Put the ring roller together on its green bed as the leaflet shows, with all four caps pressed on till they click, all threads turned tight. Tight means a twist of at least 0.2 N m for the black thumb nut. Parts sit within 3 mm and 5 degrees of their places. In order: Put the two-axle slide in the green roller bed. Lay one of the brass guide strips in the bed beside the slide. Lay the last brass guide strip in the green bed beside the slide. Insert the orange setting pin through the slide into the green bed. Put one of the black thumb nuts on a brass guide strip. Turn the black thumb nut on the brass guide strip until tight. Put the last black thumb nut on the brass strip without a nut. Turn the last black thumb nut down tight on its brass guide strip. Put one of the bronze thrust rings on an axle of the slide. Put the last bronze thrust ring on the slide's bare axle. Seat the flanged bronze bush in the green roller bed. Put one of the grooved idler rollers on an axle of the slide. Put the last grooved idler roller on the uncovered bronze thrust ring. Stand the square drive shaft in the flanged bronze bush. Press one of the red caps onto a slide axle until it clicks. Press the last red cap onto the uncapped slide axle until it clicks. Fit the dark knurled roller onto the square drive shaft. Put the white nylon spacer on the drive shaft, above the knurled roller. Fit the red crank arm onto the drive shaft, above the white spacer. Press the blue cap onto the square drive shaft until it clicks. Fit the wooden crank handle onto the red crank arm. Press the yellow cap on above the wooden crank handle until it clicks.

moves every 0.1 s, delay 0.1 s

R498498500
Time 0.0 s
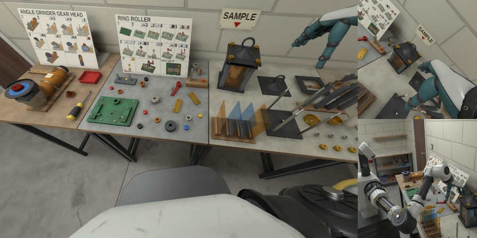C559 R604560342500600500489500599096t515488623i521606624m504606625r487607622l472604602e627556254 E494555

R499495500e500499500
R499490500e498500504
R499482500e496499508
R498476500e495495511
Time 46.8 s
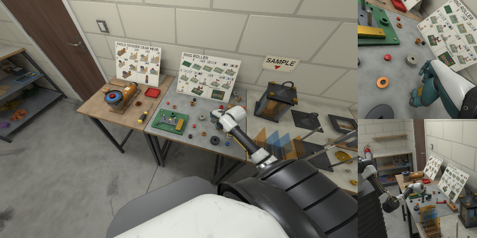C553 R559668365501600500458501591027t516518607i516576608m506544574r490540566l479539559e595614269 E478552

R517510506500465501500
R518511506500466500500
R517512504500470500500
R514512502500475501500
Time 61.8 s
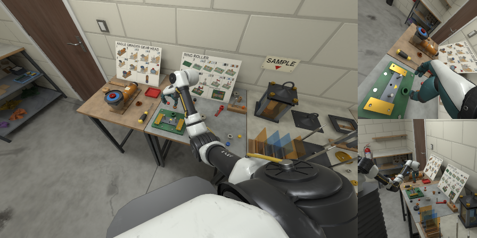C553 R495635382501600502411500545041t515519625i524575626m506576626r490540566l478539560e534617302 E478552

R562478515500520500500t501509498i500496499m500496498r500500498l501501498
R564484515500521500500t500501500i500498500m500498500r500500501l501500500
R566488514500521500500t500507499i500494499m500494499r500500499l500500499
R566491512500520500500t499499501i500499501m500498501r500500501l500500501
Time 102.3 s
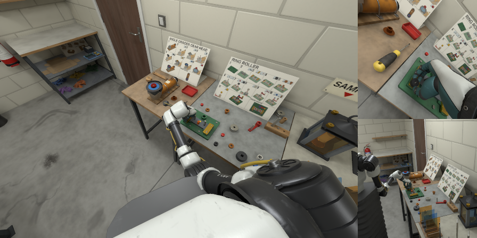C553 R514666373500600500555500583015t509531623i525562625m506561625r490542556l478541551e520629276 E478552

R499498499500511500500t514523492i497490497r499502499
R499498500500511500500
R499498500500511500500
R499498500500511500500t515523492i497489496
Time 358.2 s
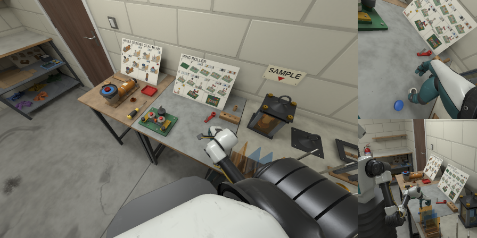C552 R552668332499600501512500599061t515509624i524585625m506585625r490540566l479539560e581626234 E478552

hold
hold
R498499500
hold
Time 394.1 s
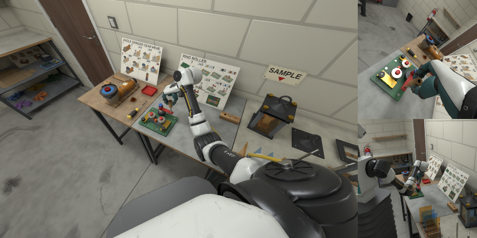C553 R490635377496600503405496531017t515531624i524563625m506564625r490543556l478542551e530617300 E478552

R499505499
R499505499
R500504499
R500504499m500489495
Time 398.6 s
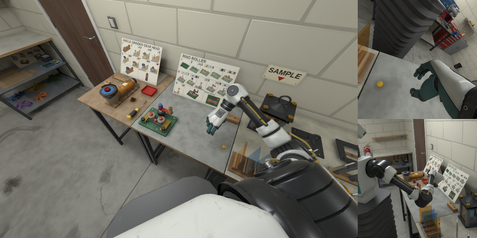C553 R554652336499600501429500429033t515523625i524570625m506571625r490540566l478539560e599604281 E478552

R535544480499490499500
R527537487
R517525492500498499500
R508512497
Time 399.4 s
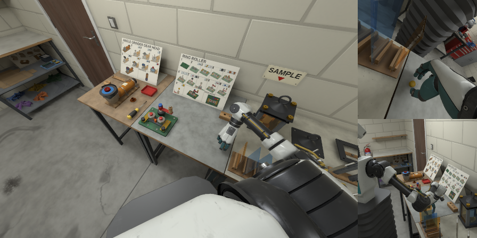C553 R568670328500600500439500421033t515523625i524570625m506571625r490540566l478539560e599607275 E478552

hold
R499499501
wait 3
R499504499t500506500i500496500m500495500
R498510499
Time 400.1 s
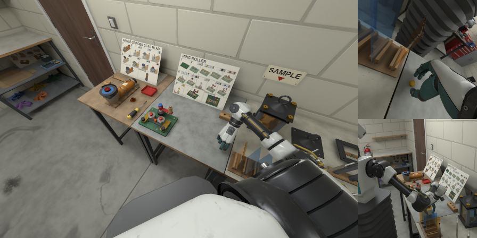C553 R568670329500600500439500421032t515523625i524570625m506570625r490540566l478539560e599608275 E478552

R498510499500501499500t500506500m500495500
R498507499t500505500i500496500m500495500
Rt500505500m500495500
Rt500505500i500496500m500495500
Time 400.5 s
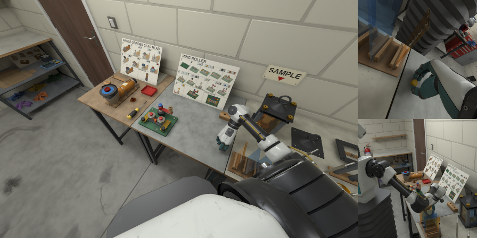C553 R568675328500600500438500422018t515531625i524565625m506563625r490540566l478539560e596611275 E478552

Rt500505500i500496501m500495500
Rt500500499i500496500m500500499
Rt500507498i499499499m500497498
Rt501517495i499495498m500493497r500500497l500501498
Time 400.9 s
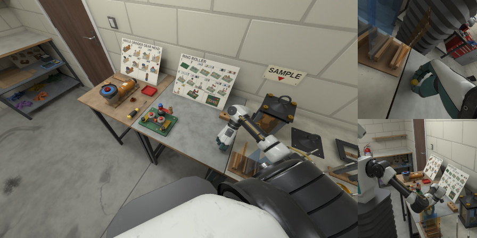C553 R568675328501600500438500422014t515532625i524562626m506561625r490540566l478539560e596610275 E478552

R499497500t502520494i499494498m499492497l501500497
R499494500t502517494i499492498r500500497l501501497
R497489502500501500500i498491497m499490496r500500497l501501498
R493483506500504500500r500500497l501500498
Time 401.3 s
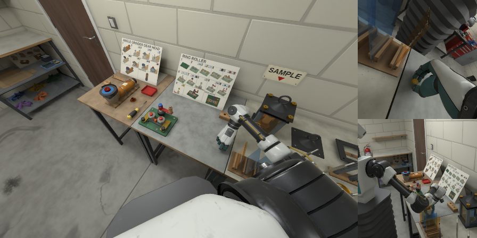C553 R568673328501600500438500422011t515536624i524563626m505561625r490540563l479540557e597609275 E478552

R483473518500511500500m500492497r500500497l500500498
R472464529500518500500
R466460537500522500500t501516494r500501497l500500498
R463460539500524500500
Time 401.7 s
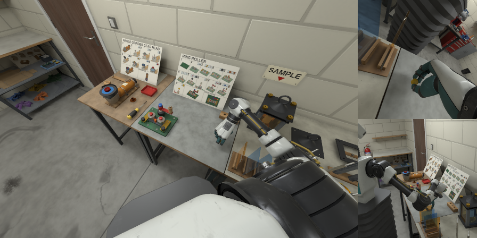C553 R560662337501600500425500434011t516535624i524563625m505559625r490540559l479540554e595607282 E478552

R461463539500524501500t500516495r500501498l500501498
R460466538501522501500t500517494i499490497
R457469537501520500500t501519493i498489496m500491496r499501499l500501499
R454473536500517500500t502522492i498488496m500490496l500501499
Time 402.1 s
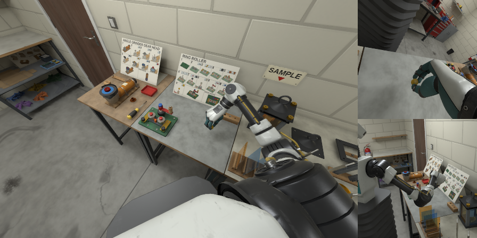C553 R545648352500600500408500460011t515535624i524563625m505559625r490541557l478541552e584611291 E478552

R451479535500514500500t502523491m500490495r500501499
R448483533501511500500i498488496r500501499
R445487530501507500500r500501499
R443489527501504500500
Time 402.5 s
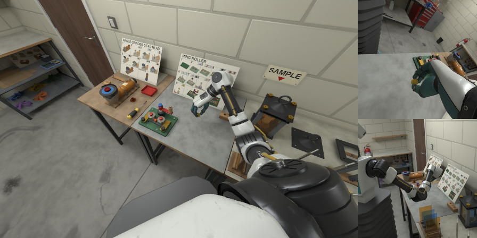C553 R525641366500600499402500478010t515536624i524563625m505559625r490542556l478542551e560614302 E478552

R441489521
R440488515501499499500
R442490509501497499500
R448493507
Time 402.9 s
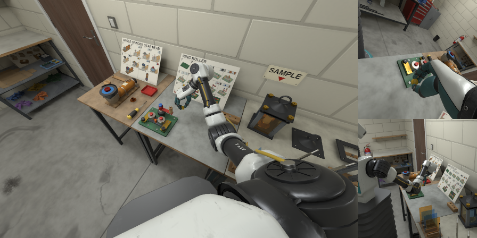C553 R502637375500600499402500479010t515536624i524563625m505559625r490543556l478542551e536609309 E478552

R464499507
R481503508501501500500
R494503506
hold
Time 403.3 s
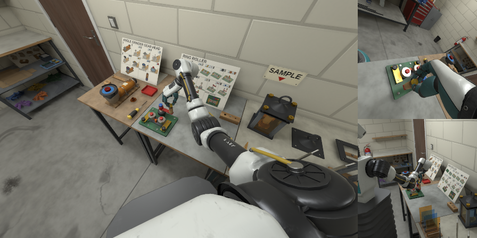C553 R490637378501600499402501479010t515536624i524563625m505559625r490543556l478542551e528605311 E478552

Ri498487495
hold
hold
hold
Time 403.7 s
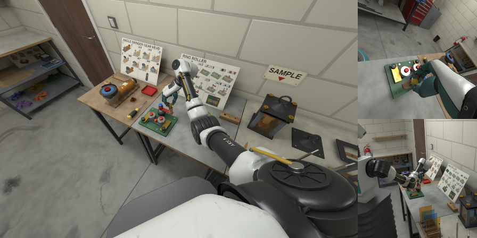C553 R490637378500600500402500479010t515536624i525562625m505559625r490543556l478542551e527605311 E478552

Rt501515495i497491497m501494498
R500498497
hold
Rm500493497
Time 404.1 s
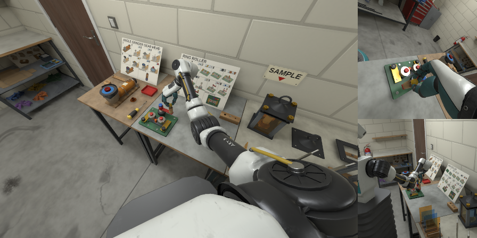C553 R490637378500600500402500479011t515535624i523562625m506560626r490543556l478542551e527606311 E478552

hold
Rt501517494
hold
R500499499500500502500t501518493i498490496m500492496
R501500499501500505500i498489496
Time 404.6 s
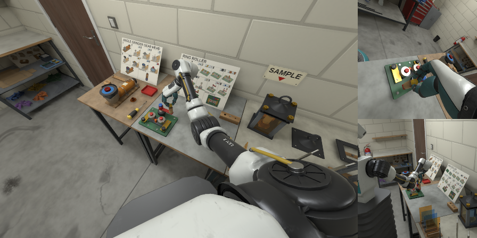C553 R490637378499600500402499479011t514535624i523562625m506560625r490543556l478542551e528606311 E478552

R502502499502500506500t502519493
R501503498
R500504498t502520492m499491496
R499504499t502521492
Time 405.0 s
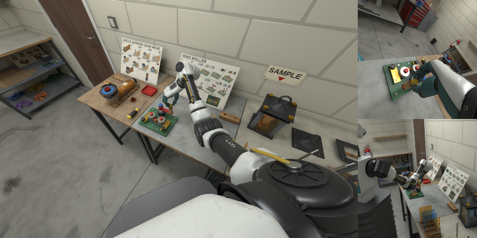C553 R490639378494600502402495479011t514535624i523562625m506560625r490543556l478542551e530607310 E478552

R499504499i498488496
Rt503521492m500490496
Rt503522492
Rm500490495
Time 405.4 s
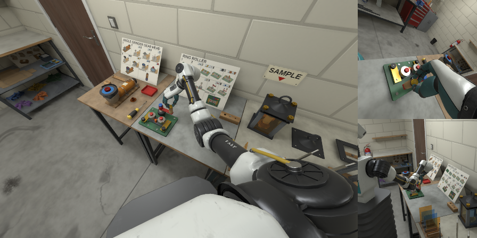C553 R490640378494600501402495479011t515535624i523562625m506559625r490543556l478542551e530608310 E478552

Rt502522491i498487495
Rt503524490i498486495m500489495
Rt503526489i498485495m500488494
R500499498
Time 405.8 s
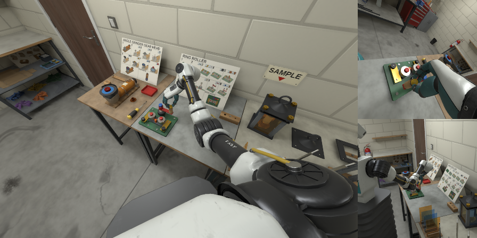C553 R490640378494600502402495479011t515535624i523562625m507559625r490543556l478542551e530608310 E478552

R501501498501500501500m499488494
R503503497501500503500
R504505496502500503500
R504507496501500503500
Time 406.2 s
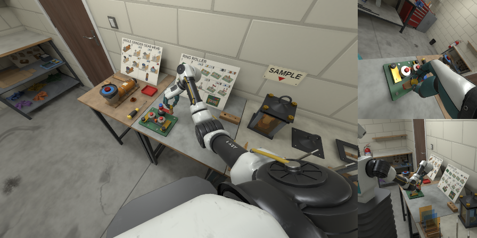C553 R491641378491600503403492479010t515535624i524562625m506559625r490543556l478542551e533609309 E478552

R502508498501500502500
R501509498
R500507498500500501500
hold
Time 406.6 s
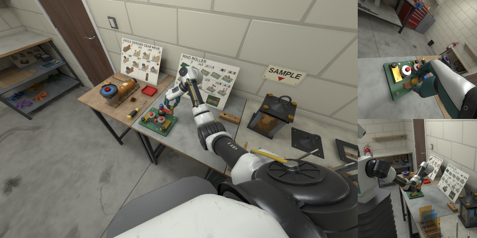C552 R492643378488599505403489479010t514535624i524562625m506558624r490543556l478542551e534611309 E478552

hold
R498499500499500497500
R495494501498500495500t504523491i498487495m499491496
R491490503497500493500t503521492i498488496m499492497
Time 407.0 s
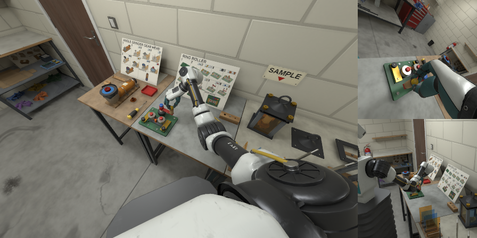C553 R491642378491600503403492479010t514535624i524562625m506559625r490543556l478542551e532609309 E478552

R490489503496500492500t503520493
R492491502497500494500t503519493m500493497
R496494500t503518493i498489496
R501498498501501501500t502512496i498492497m501497499
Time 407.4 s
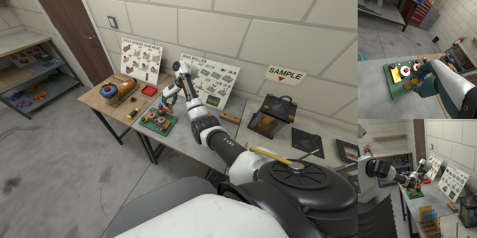C553 R489640379498600499402498479011t515535624i524562625m506559625r490543556l478542551e527605312 E478552

R504501496502500503500
R504501496502500503500i498493498
hold
hold
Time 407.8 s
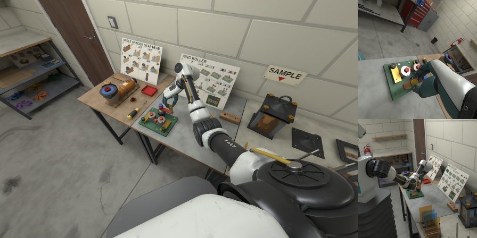C553 R490641378495600501402495479012t515534624i523563625m506560625r490543556l478542551e530607310 E478552

hold
R500497499t501506498i499496498m500498499
R500496498t500499500i500499500m500499500
Rt500498500i500502500m500502500
R500495498t500496500i500504500m500504500
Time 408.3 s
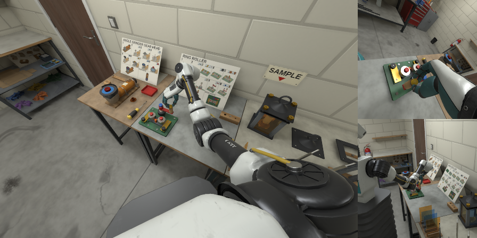C553 R490640378495600501402496479014t515533624i524564625m506560626r490543556l478542551e530607310 E478552

R500492499t500492500i500508500m500509500r500499502l500499501
R500487497500501500500i500505500m500507500r500497503l500500503
R503485488499505499500t500496500i500500501r500498506l500499504
R507485477499511499500i500498500r500499504
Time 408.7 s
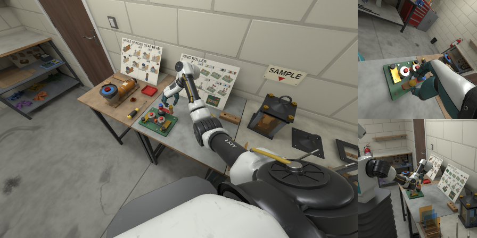C553 R490637378495600501402496480029t515525624i524570625m506568625r490540558l478541553e531608309 E478552

R512492464499515499500l501497504
R516500455499516499500r500500502l501498503
R520506449499515498500r500500502l501499503
R521508446499514498500r500500502
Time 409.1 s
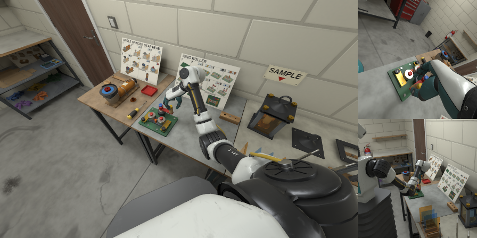C553 R496635364497600501400497500028t514525624i524568625m506569625r490540563l479539558e540622295 E478552

R522509446499514498500r500500502
R521509448499513499500r500500502l500500501
R516507456499509499500r500500502
R511505467499506499500
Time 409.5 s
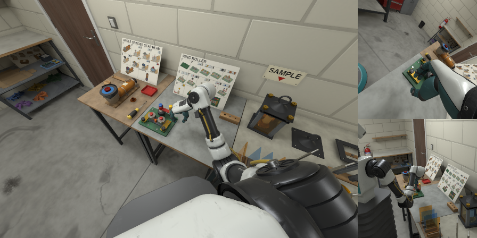C553 R505639343499600501402499519028t514525624i524568625m506569625r490540565l479539559e554631276 E478552

R505503482
R501501494
hold
hold
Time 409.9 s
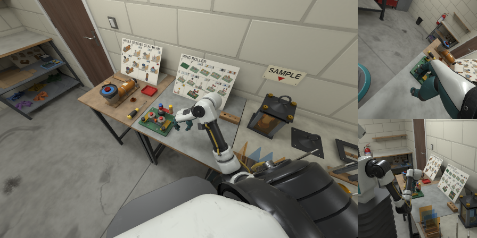C552 R507640337500600500403500522028t514525624i524568625m506569625r490540566l479539560e556632272 E478552

hold
hold
hold
R499499500
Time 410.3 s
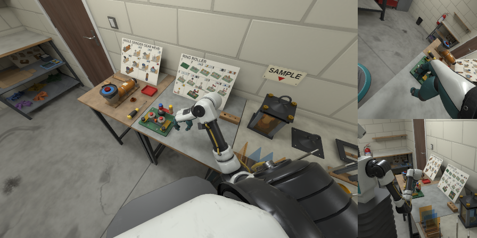C553 R507640337500600500402500522028t514525624i524568625m506569625r490540566l479539560e557632272 E478552

hold
hold
hold
hold
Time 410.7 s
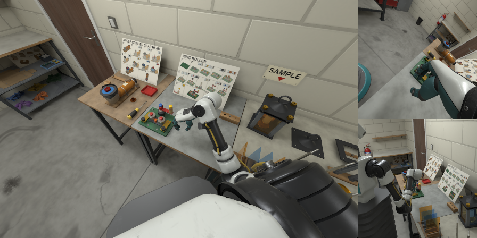C553 R507640337500600500402500522028t514525624i524568625m506569625r490540566l479539560e557632272 E478552

hold
hold
hold
hold
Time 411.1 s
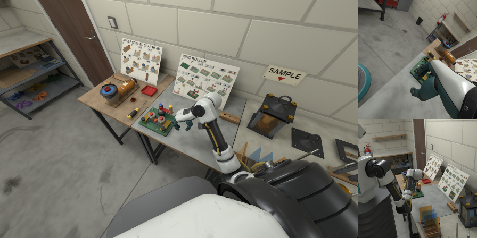C553 R507640337500600500402500522028t514525624i524568625m506569625r490540566l479539560e557632272 E478552

done
